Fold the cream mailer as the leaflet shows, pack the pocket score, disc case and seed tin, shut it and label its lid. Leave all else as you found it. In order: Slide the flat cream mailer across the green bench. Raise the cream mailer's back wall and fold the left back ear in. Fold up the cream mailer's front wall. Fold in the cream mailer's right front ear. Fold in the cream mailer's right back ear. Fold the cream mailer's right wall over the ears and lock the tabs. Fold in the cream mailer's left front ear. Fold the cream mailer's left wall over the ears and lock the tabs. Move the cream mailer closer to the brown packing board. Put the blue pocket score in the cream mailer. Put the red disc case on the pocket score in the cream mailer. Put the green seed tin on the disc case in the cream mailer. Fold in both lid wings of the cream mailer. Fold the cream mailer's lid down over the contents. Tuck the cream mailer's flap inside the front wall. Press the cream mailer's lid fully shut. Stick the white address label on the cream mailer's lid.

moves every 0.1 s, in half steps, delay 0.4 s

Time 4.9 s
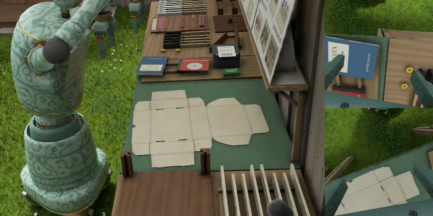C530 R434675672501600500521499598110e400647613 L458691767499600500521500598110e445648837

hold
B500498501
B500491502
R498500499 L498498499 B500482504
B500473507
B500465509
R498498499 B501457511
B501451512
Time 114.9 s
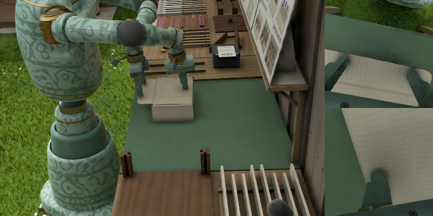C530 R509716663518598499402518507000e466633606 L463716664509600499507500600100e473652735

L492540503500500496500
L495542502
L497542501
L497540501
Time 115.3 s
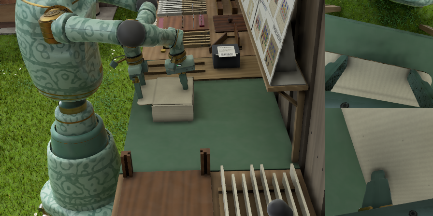C530 R509716663518598499402518507000e466633607 L463719664512599499506500600100e472653735

L500534500503502504500
L509516500501500498500
R500510500 L516500499498500490500
R500508500 L522486498498500483500
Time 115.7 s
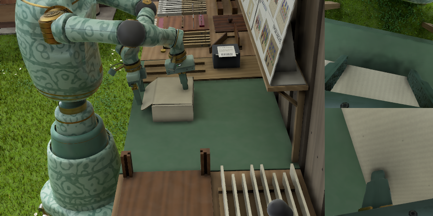C530 R509716663518598498402518507000e466633607 L462727664514599499506501600100e471659734

R498506499 L528472499498500478500
R496502500 L532460499498500478500
R493500501 L538452497499500481500
R494502499 L539448498499502488500
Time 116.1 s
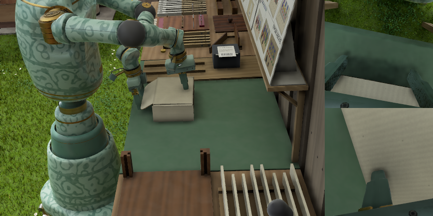C530 R510716663518598499402518507000e466633607 L462731664516599499507500600100e470661734

R496504500 L538448497499502493500
R496508500 L539460498500500500500
R494510499 L542476497500500509500
R491516500 L542488497500500518500
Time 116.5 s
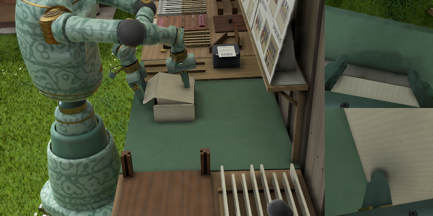C530 R511714663519598498402519507000e466632607 L466724664529596498506500600100e471655733

R488522501 L537494499501500523500
R484530501 L525494500500500522500
R482536500 L513494500500500518472
R482540500 L507494499500500509500
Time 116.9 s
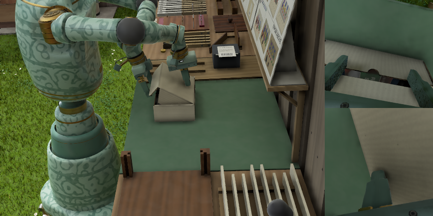C530 R512712663520598499402520507000e466631607 L473716663528596499506500600100e473651734

R487538500 L505494498499500502460
R494528499 L505494498501502498472
L508494497501502498468
L505494498500502496500
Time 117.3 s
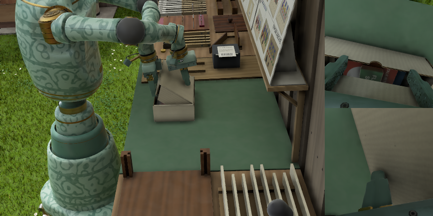C530 R510712663520598499402520507000e465632606 L477716663510599499506500600072e473653736

L505494498499502493520
L496496500500502491500
L490496502500502491500
L493496501
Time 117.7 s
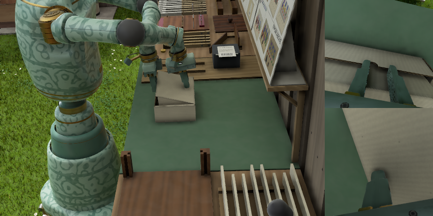C530 R511714662520598498402520506000e465632606 L476716663509600499506500600014e473653736

hold
L502500501501500498500
hold
hold
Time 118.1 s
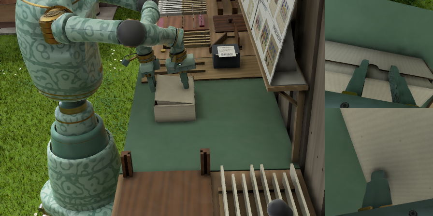C530 R510715663519598498402519507000e466633607 L475716663514599499506500600034e473652736

hold
R496512500 L474488523499504497487
R494506499 L452478547498508495500
R491486500 L466478564498518490500e520484556
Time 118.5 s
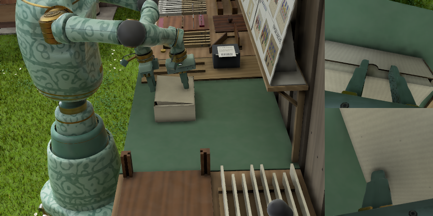C530 R510715663519598499402519507000e466633607 L475716664515599499507500600034e473652736

R485466499501500503500e494470494 L493482569499526486500e518492568
R456462497501498507500 L506480571499532484500e516492576
R419472496501496516500 L511480574499532484500
R400486492500496521500 L519482576499532484500
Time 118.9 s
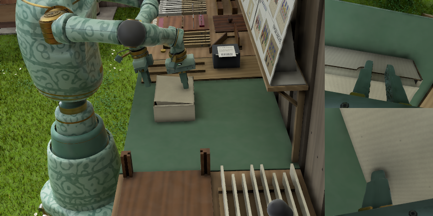C530 R509715663518598499402518507000e466633606 L469713670518598497511501599021e475649740

R404496494501496519500 L529484574498532483500
R424516498501496516500 L538488565499532481500
R450532501501498512500 L544490555499532481500
R475536500499500506500 L547494543500532482500
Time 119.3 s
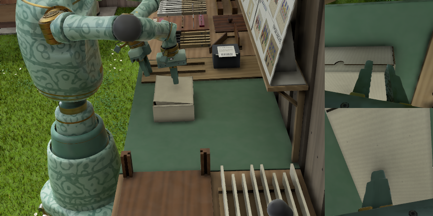C530 R494708662509600500400509505000e462626601 L472708688530595489537499593021e479647762

R491530500 L548498534499532484500
R496524500 L555500529498532483500
L564500529498532483500
R500510500 L568498529499532481500
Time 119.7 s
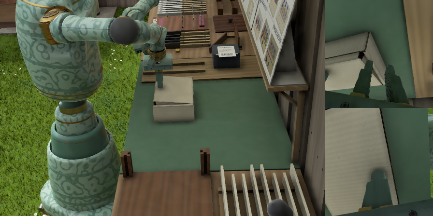C530 R483713661501600500400501503000e461627599 L480706699538590480555495583021e477648778

L569500527499532481500
L571500528498532483500
L573500529496532482500
L571500528496532482500
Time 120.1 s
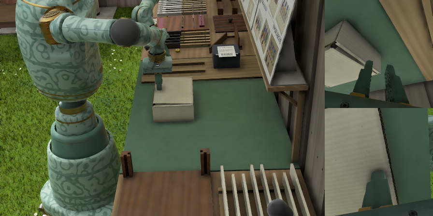C530 R483715662501600500400501503000e461629600 L492706705543585469573488568021e472652793

L571500528498534483500
L571500528499534481500
L569500527499534481500
L568500529498532483500
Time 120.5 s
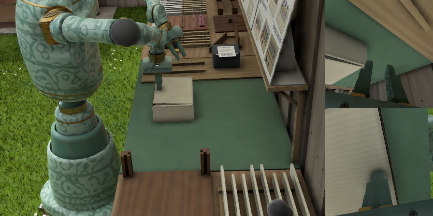C530 R483715662500600500400500503000e461629600 L508706712545578456584479549021e466652804

L571498528496532482500
L573500529499532481500
L574498528499534481500
L571500528499534481500
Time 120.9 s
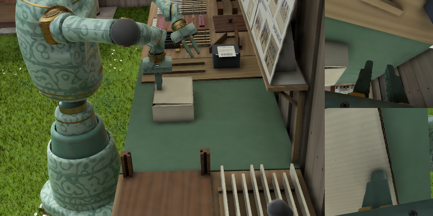C530 R483715662500600500400500503000e461629600 L523706718542571444591468527021e463650809

L565500527496532482500
L539500516498520487500
hold
hold
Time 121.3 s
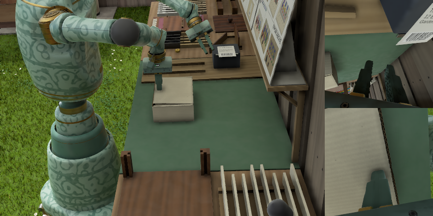C530 R483715662500600500400500503000e461629600 L539706724536565433590456506021e465652807

L500500500
R500510500
R500514500
R500516500
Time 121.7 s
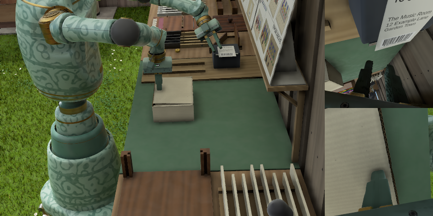C530 R483715662500600500400500503000e461629600 L546706727532561428587450496021e466659801

R500520500
R500522500
hold
R500522500
hold
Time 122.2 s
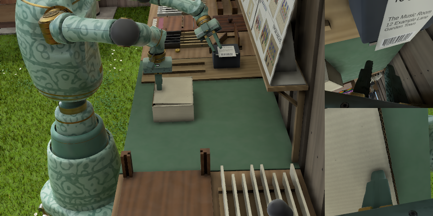C530 R483715662501600500400501503000e461629600 L546706727533561428586450497021e466659801

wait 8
R500526500
R500528500
R498532499
R498534499
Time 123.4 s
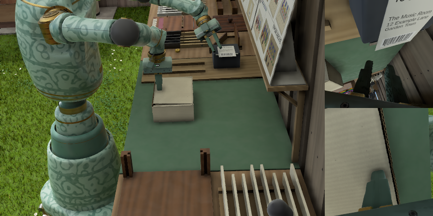C530 R483715662501600500400501503000e462629600 L546706727533561428586450497021e466659801

hold
hold
R498534499
R498528499
R498514499
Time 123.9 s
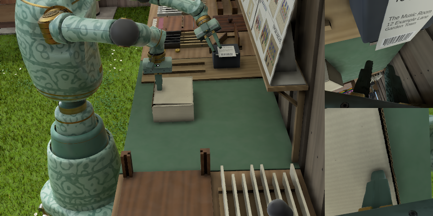C530 R483715662501600500400501503000e462629600 L546706727533561428586450497021e466659801

R498496499
R500474500
R500464500
R499476502
R499492502
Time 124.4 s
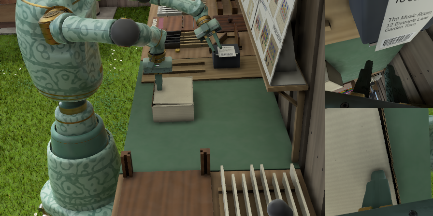C530 R483715662500600500400500503000e462629600 L546706727533561428587450497021e466659801

L500502500
hold
R500496487504498497540 L483500493502498501500
R502486454513496489540 L447500476506496501500
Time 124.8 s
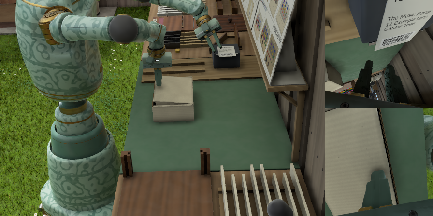C530 R483710662500600500400500503000e461626599 L546706727533561428586450497021e466659801

R504482423522496480540 L417504461511494501536e488458536
R509490405524496476517 L403514453512494502500e496452525
R517500400524494476500 L404528454512494502500
R520504402526494477500 L409540454512494504500
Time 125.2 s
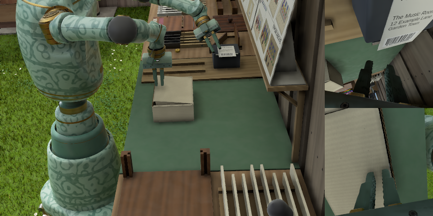C530 R483709659502600502400502502028e460626598 L544706726533562429587450497021e466658802

R522508407526494476500 L412540453512494504500
R521516418525494475500 L412540453512494502500
R523532435525494475500 L413540454512494502500
R525560466526494476500 L418540454512492502500
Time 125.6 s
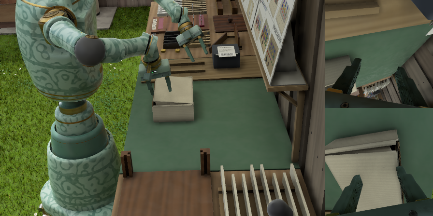C530 R486707639518596521402519500057e436632575 L523711716536569437587452496057e464650808

R524578492524496476500 L431538450510494503500
R519574512514498482500e533520511 L461538441
R510554523506498492500e535516512 L483534441
R504526527e527510510 L494520460
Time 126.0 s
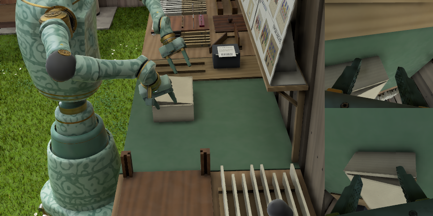C530 R491712623534585540407536502057e415639566 L504720706537575445589454496057e465657804

R500508525 L497504476
R501498523 L497498480
R499498520 L498500483
L499500486
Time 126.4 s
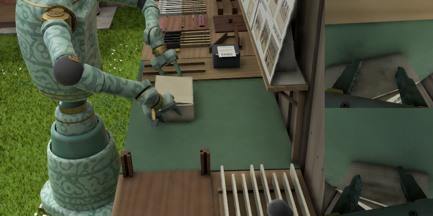C530 R495727626541577549411545504057e420644568 L497727693537577448589455496057e467667792

hold
hold
R499492515503498504500 L497488489496502503500
R499484515503498508500 L496482491497502510500
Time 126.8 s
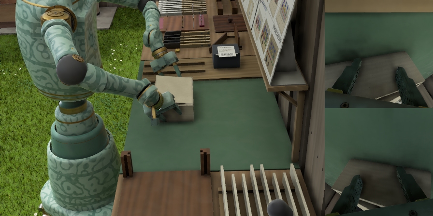C530 R495727628541578547411545504057e422644569 L497728692537578450589455496057e468668790

R497478514504498518500 L493478492497500519500
R496478516505498530500 L492476494497500528500
R495478518505498534500 L493474496497502535500
R493478517505498537500 L493474496498502538500
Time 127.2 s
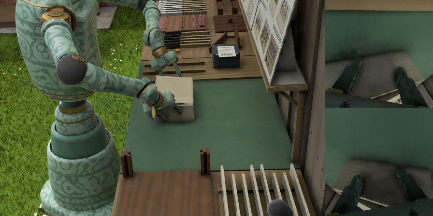C530 R495725628540579547410543504057e422644569 L497726692536579450590456496057e468667789

R493476517505498539500 L493476496497500539500
R493478517505498539500 L493478496499500540500
R492480519505498539500e550486524 L492478498499500540500
R493482517504500540500 L490480497497500539500
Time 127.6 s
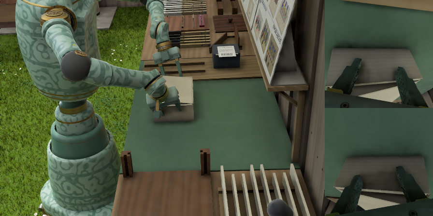C530 R494721629523585548403524504057e425641570 L496722692519585451597476496057e471659789

R493484510504500540500 L493484501499498540500
R492486507504500540500e540508528 L494484503500498538500
R493490505503500533500e534512525 L494488503499500531500
R495492504500500525500e525512520 L496492503500500525500
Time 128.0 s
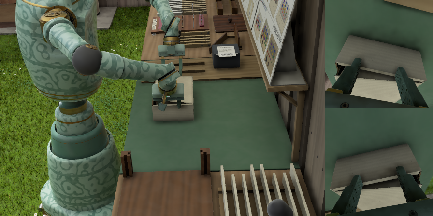C530 R493716631495587550400492504057e437638575 L494717692490587451600509496057e474654786

R496496503500500513500 L496496503
L497496501500500504500
hold
hold
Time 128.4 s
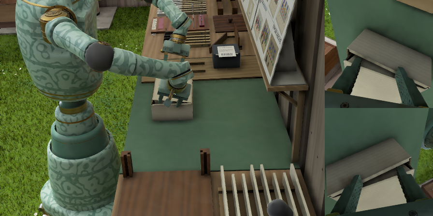C530 R492714632476582552405470504057e443639579 L493715693472583451595530496057e475654783

R492502485499500493500 L499502515499500488500
R487506473499500481460 L494506528500502479460
R477516479499502477460 L484514526499502477460
R472526490499502477460 L477526513499502477460
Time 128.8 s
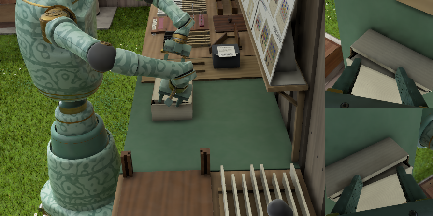C530 R491714633473581552406466504057e444640581 L493714693468581451594535496057e475654782

R470534498499500477476 L473538504499502477482
R468538501499500477500 L470540500499500477500
R466540505499502477500 L469542499499500477500
R468536506500502479500 L470538498500502479500
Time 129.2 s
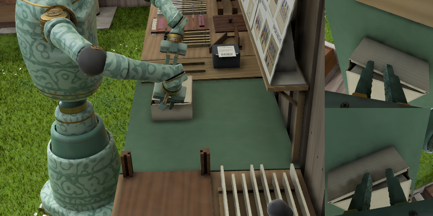C530 R488717629484585551402479505017e437641576 L491717698480585451598521495015e473654788

R480522512500500487500 L481522490499502488500
R492506519 L494508481
R500500522 L499500477
R502500522 L498500478
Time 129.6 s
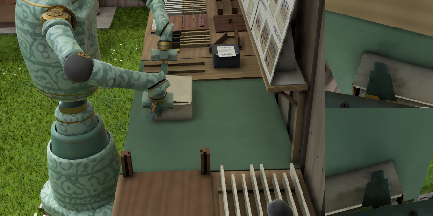C530 R481725629499587550400496506000e427643571 L484726698494587450600504494000e470658793

R501498519 L496496482498500499500
R499496520 L496494482
R501490519 L498490483
R506484519504500500500 L500482482
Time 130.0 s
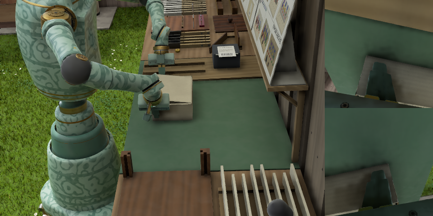C530 R480727631503587549400500506000e425644570 L483728695497587451600501494000e471660790

R509476518 L503474481
R509472518 L505470482
R506482519 L502478483
hold
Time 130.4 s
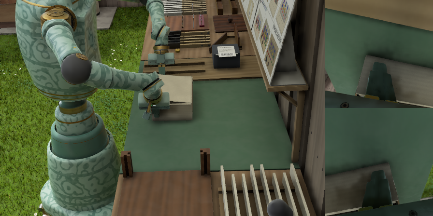C530 R480726632503588548400500506000e425644570 L483727695497588452600500494000e471659790

R501496519
hold
R499498515 L496496486
R498498499 L496496503
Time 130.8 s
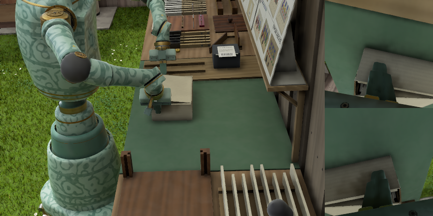C530 R481722631503588548400500506000e425643570 L485723695497588452600500494000e472657790

R496498482504502500540 L495498518496498500540e494496524
R485498476499516502540e473488488 L488500527502486501540
R475496482495528502540e462486487 L477496522505472503540
R473498495492534503540 L475496509508464502540
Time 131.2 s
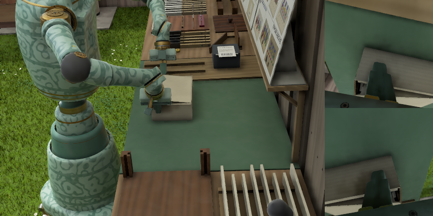C530 R481722631503587549400500506000e425643570 L485723695497588452600500494000e472656790

R474502502489536503540 L476502499509464500540
R481506510489536503523 L481506490509464500519
R486506518492536503500 L485508485510464503500
R485508519492536503500 L484508483510462503500
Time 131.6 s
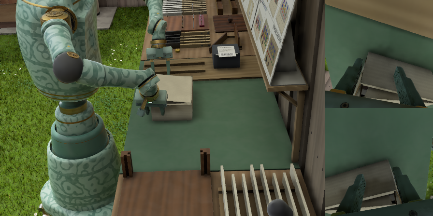C530 R478722628509588546402499520062e419641568 L482722699503588453600501508067e471655794

R485508519491536504500 L483508480511462501500
R489506521491536504500 L486506479511464501500
R493506521489536503500 L491506479508464502500
R497506523489536503500 L493506478508464502500
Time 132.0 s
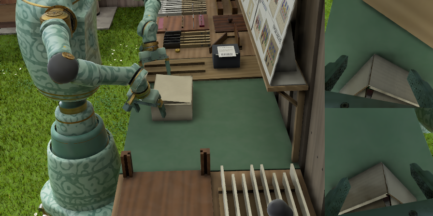C530 R474723630518592536411500546100e416641567 L478724697513592462594501535100e472656789

R499506524491538504500 L494506477510464503500
R499506524492538503500e552504521 L497504476511464501500
R501504523492534503500e555504524 L497504476509466500500
R500502525495522502500 L499502477504480500500
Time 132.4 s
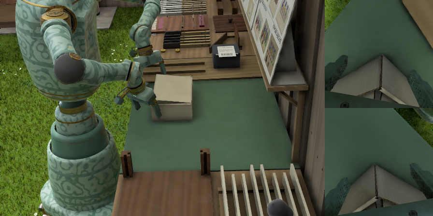C530 R472725635524594523427502568100e420642568 L475726692521594474581498559100e475657778

R500500525 L499500477
R500498525 L497498476500498500500
R500500522 L496498478
R500500518 L496498482
